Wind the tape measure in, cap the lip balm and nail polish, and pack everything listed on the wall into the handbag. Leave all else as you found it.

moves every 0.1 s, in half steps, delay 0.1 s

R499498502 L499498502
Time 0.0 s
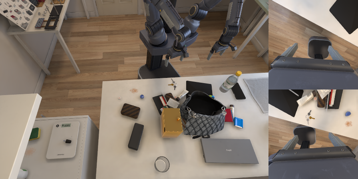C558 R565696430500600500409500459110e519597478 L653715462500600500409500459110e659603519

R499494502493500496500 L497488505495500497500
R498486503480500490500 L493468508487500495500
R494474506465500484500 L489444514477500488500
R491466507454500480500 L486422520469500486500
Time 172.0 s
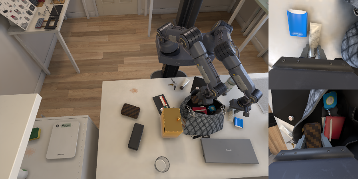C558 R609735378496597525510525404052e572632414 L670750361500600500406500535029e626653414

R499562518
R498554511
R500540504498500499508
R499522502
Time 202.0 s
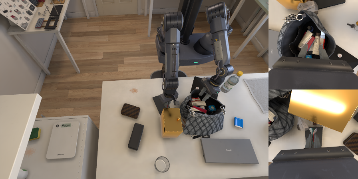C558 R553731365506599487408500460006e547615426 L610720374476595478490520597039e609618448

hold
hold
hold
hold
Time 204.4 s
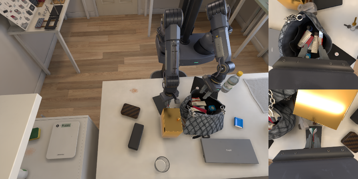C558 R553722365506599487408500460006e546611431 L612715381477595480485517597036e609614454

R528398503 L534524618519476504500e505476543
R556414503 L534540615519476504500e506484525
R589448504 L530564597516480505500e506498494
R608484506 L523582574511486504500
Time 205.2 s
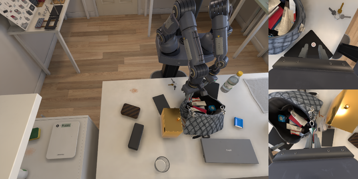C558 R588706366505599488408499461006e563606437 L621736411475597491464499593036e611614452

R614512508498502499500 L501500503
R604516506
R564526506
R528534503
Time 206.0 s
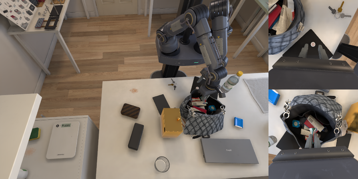C558 R609713367505599487408500461006e576612433 L621736411476597491464499593036e611614452

hold
hold
L500498500
R498498503
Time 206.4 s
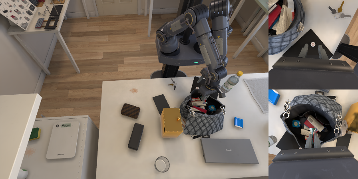C558 R609713367505599487408500461006e576612433 L621736411476597491464499593036e611614452

hold
L499498502
hold
hold
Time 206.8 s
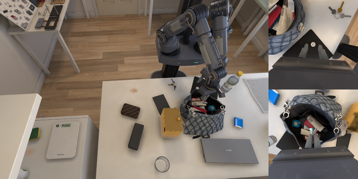C558 R609713367505599487408500461006e576612433 L621736411476597491464499593036e611614452

hold
hold
hold
hold
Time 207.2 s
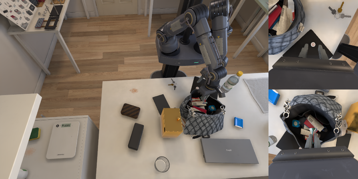C558 R609713367505599487408500461006e576612433 L621736411476597491464499593036e611614452

hold
hold
hold
hold
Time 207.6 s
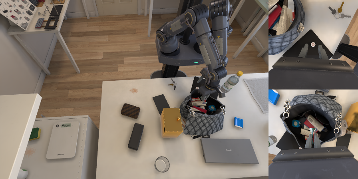C558 R609713367505599487408500461006e576612433 L621736411476597491464499593036e611614452

hold
hold
R499520502 L501520503
R499542502 L501540503498498499500
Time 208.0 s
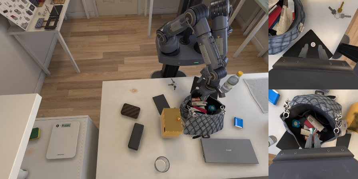C558 R609715367505599487408500461006e576612433 L621737411476597491464500593036e611615451

R500564500 L501550503
R500570500 L501546503
R501572503 L501538503e491532469
R498560503 L501528503500500500497
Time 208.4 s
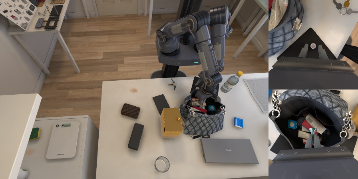C558 R609729367505599487408500461006e580619427 L621747411476597490463500593036e610621443

R500548504 L501516503
R501534503500500500524
R502518501 L501500503
hold
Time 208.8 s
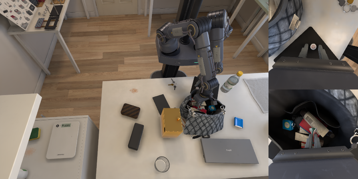C558 R609737367505599487408500461008e581623424 L621749411476597491463500593033e609623442

L499500502500500500497
hold
R499498502 L499498502500500500497
hold
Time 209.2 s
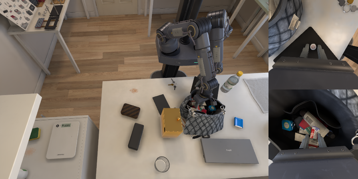C558 R609737367505599487408500461030e581623424 L621749411476597491463500593027e609623442

L502498501498500499497
hold
L501500503500500500497
L499500502
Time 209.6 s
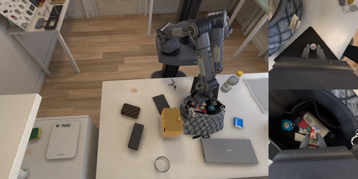C558 R609737367505599487408500462030e581623424 L621749411476597490463500593022e609623442

L499500502500500500497
hold
hold
hold
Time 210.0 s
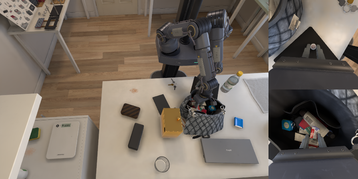C558 R609737367505599487408500462030e581623424 L621749411476597490463500593021e609623442

hold
hold
hold
hold
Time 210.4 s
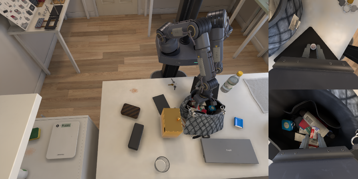C558 R609737367505599487408500461030e581623424 L621749411476597490463500593021e609623442

hold
R501470503
R501440503
R498406508
